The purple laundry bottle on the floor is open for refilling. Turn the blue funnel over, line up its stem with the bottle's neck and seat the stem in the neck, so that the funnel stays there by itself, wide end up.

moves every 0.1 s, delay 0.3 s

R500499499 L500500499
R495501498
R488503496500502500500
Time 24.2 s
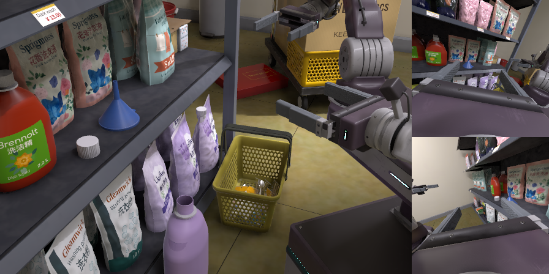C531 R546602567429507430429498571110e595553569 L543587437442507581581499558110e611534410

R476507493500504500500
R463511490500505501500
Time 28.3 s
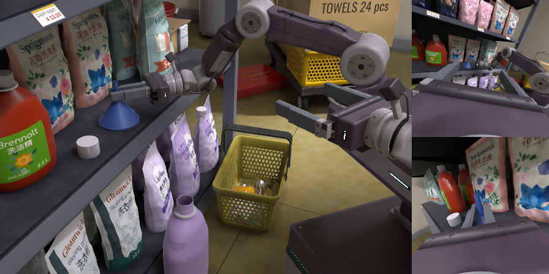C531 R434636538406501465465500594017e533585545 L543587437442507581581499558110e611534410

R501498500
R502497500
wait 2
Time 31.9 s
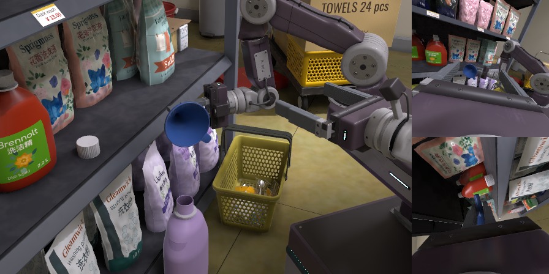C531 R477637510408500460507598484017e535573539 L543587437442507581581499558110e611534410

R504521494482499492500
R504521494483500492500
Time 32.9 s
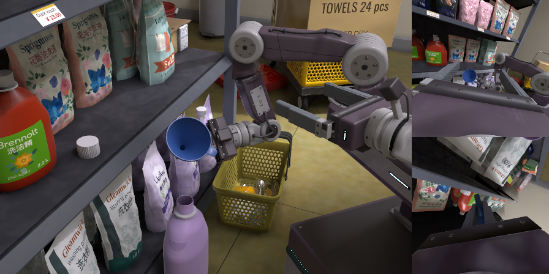C531 R480661503409501459533562429017e528597536 L543587437442507581581499558110e611534410

R502521496483500491500
R502521496484500491500
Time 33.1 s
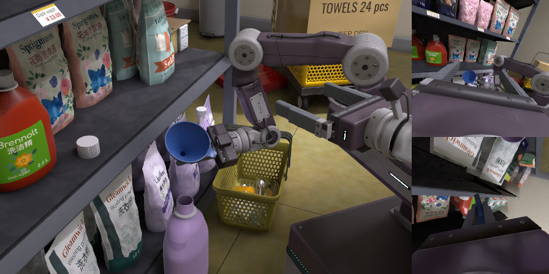C531 R480665502409501458536550422017e527602535 L543587437442507581581499558110e611534410

R502521496484499491500
R501521496484499491500
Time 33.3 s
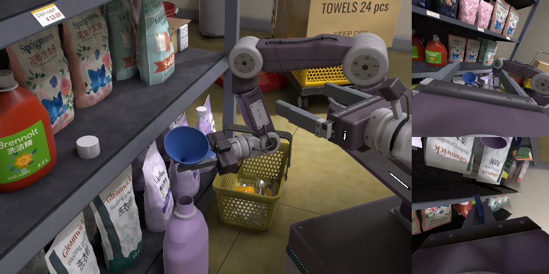C531 R480670501409500458539538416017e528607535 L543587437442507581581499558110e611534410

R501519497485500492500
R501514498488500494500
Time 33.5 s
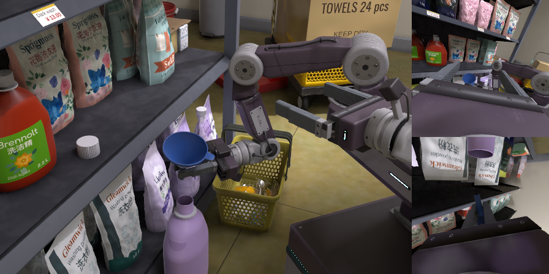C531 R481675500410500457541525412017e528611534 L543587436442507581581499558110e611534410

R501509499493500496500
R501504499497500498500
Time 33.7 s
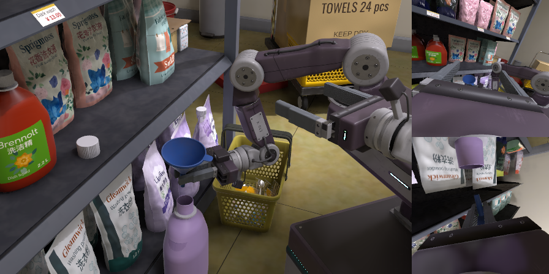C531 R481679500410501457543511410017e528616533 L543587437442507581581499558110e611534410

hold
hold
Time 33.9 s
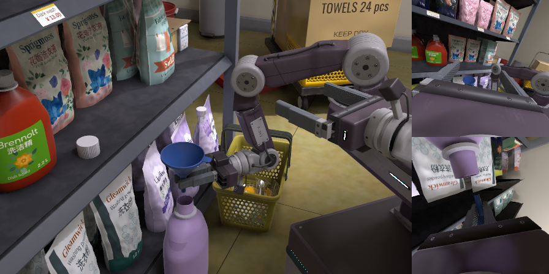C531 R481682499410500457543502410017e529619532 L543587437442507581581499558110e611534410

R501501504
R501504508
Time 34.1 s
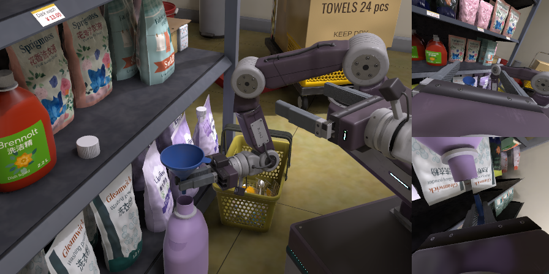C531 R481683499410501457543500410017e529620532 L543587437442507581581499558110e611534410

R501511509499500501500
R501517507
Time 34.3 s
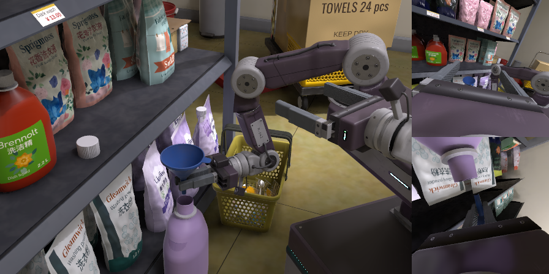C531 R481683499410501457543500410017e529620532 L543587436442507581581499558110e611534410

R501520504
R501520501
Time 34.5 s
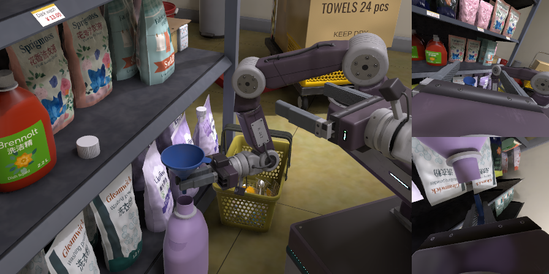C531 R481684501410501457543500410017e530621534 L543587437442507581581499558110e611534410

R501518501
R501514500
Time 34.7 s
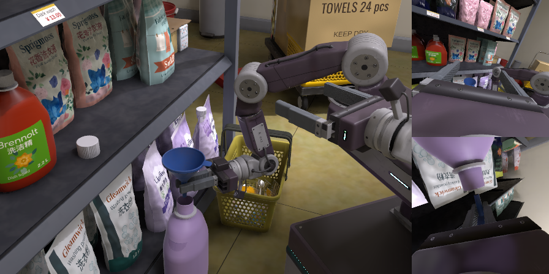C531 R481689503410499456544500410017e532625535 L543587437442507581581499558110e611534410

R500509500
R500505500
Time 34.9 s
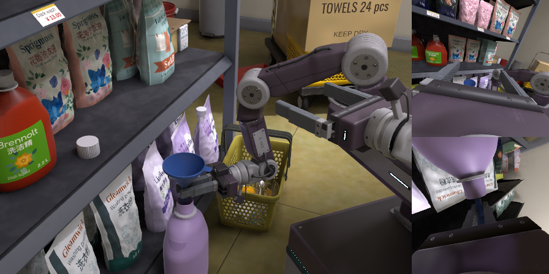C531 R481693503410499456544500410017e534630535 L543587437442507581581499558110e611534410

R501502500
hold
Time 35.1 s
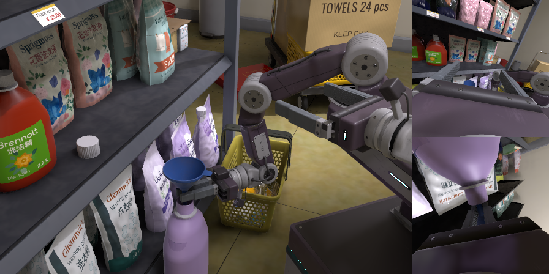C531 R481696503410499457543500410017e535633535 L543587437442507581581499558110e611534410

hold
R500499500
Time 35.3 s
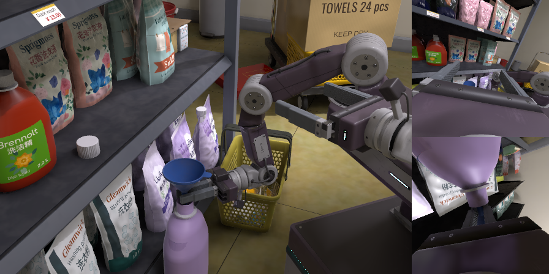C531 R481697503410500457543500410017e535634535 L543587437442507581581499558110e611534410

hold
R500499500500500500515
R500498500
R500498500500500500535
R501498500
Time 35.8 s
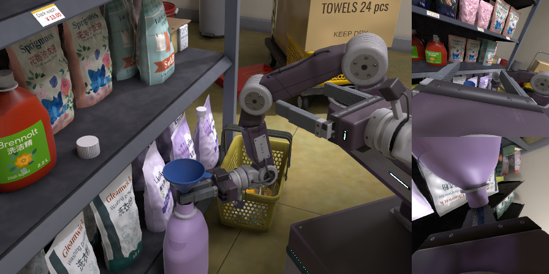C531 R481697503410500457543500410017e536634535 L543587437442507581581499558110e611534410

R501498500500500500520
R500497500
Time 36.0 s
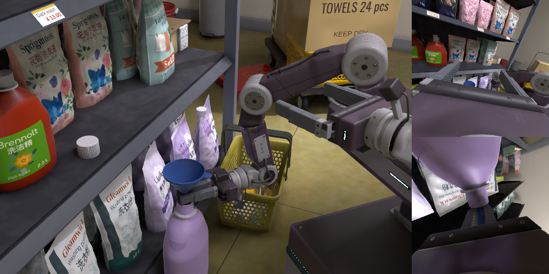C531 R481697503410500457543500410032e536634535 L543587437442507581581499558110e611534410

R500497500500500501518
hold
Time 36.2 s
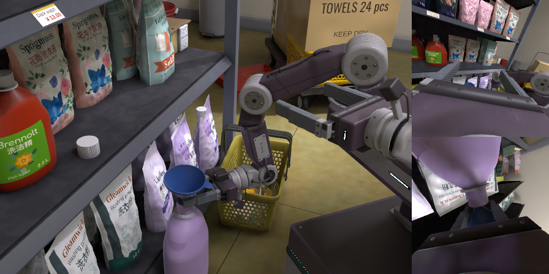C531 R481697503410500457543500410052e535634535 L543587437442507581581499558110e611534410

R501498500500500500519
hold
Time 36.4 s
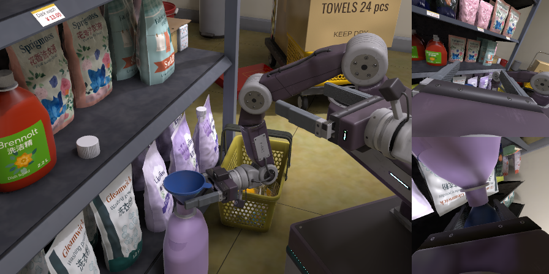C531 R481696503410500457543500410072e535633535 L543587437442507581581499558110e611534410

R502498501
R505498503
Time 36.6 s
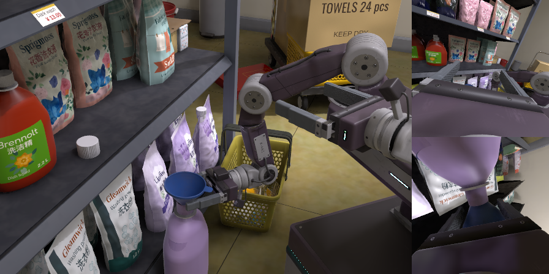C531 R481696503410499457543500410091e535633535 L543587437442507581581499558110e611534410

R512499506501500501500
R521499510502500501500
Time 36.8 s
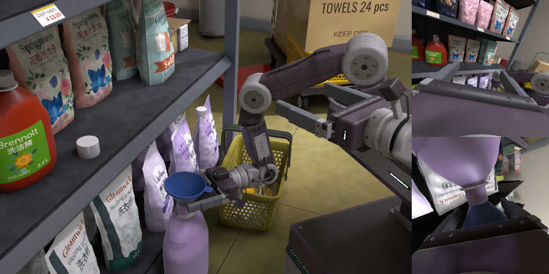C531 R482696503410500457543500410110e535633535 L543587437442507581581499558110e611534410

R529499514503500502500
R537498518503500502500
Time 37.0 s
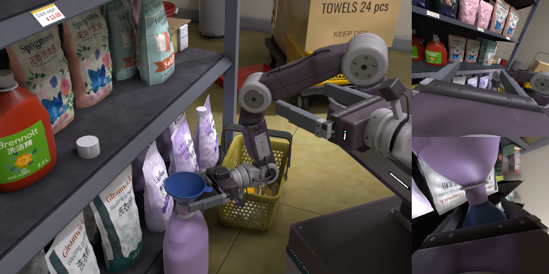C531 R482696503410500457543500410110e535633536 L543587437442507581581499558110e611534410

R542496521504500502500
R544492522504500502500
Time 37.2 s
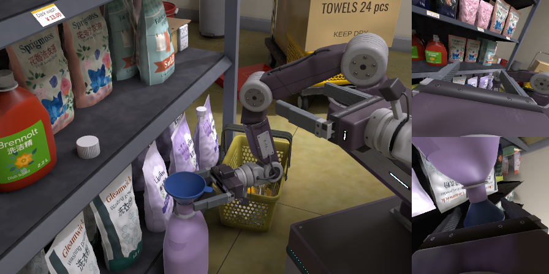C531 R487696505410500457543502410110e537633539 L543587437442507581581499558110e611534410

R541485520504499503500
R535476517504499503500
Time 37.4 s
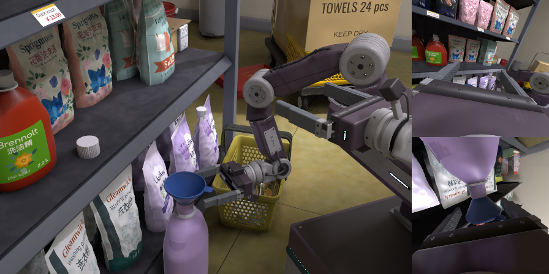C531 R494695509410500457543504410110e541634547 L543587437442507581581499558110e611534410

R525473512503499502500
R514477506502499502500
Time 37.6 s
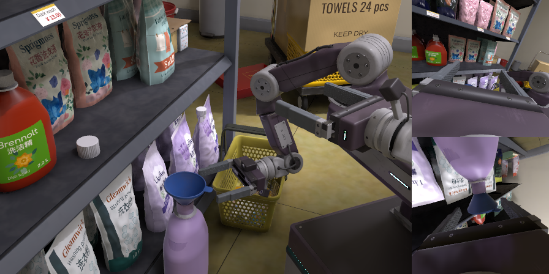C531 R504694514409501458542508410110e549634557 L543587437442507581581499558110e611534410

R506485502
hold
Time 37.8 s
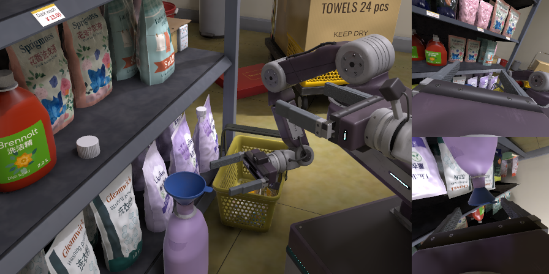C531 R511690517409500458542511410110e557632567 L543587437442507581581499558110e611534410

hold
hold
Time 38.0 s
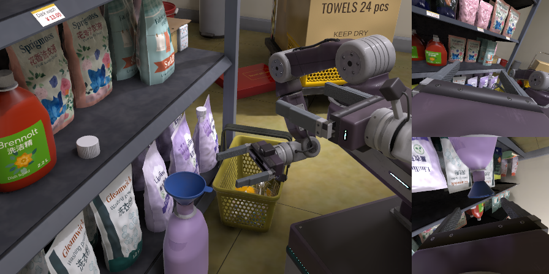C531 R515685519410500457542513410110e562628572 L543587437442507581581499558110e611534410

hold
hold
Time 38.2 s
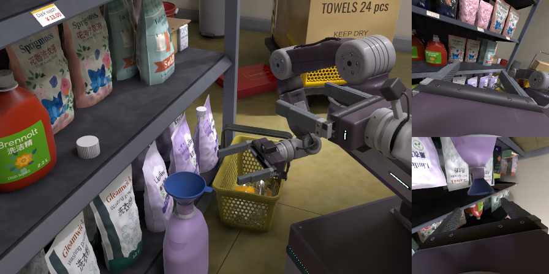C531 R515683519410500457543514411110e562627573 L543587437442507581581499558110e611534410

hold
R500500500
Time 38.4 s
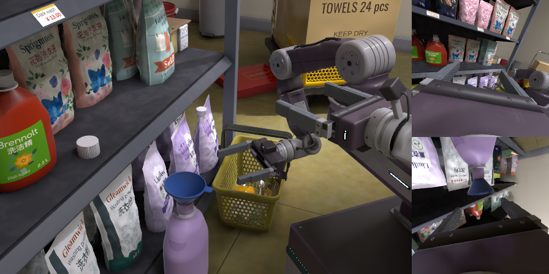C531 R515683519410500457543514411110e562627573 L543587437442507581581499558110e611534410

hold
hold
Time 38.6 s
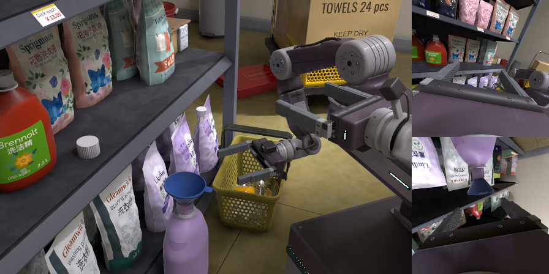C531 R515683519410500457543514411110e562627573 L543587437442507581581499558110e611534410

hold
hold
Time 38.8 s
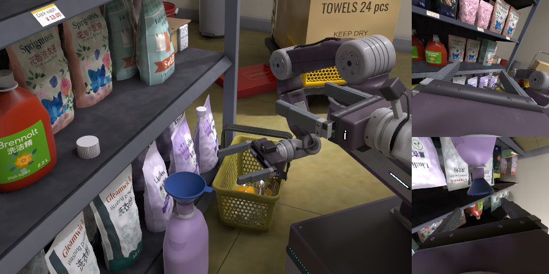C531 R515683519410500457543514411110e562627573 L543587437442507581581499558110e611534410

hold
hold
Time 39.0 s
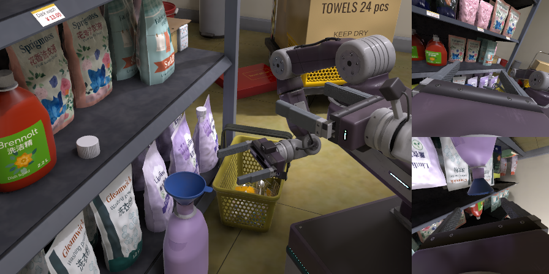C531 R515683519410500457543514411110e562627573 L543587437442507581581499558110e611534410

done
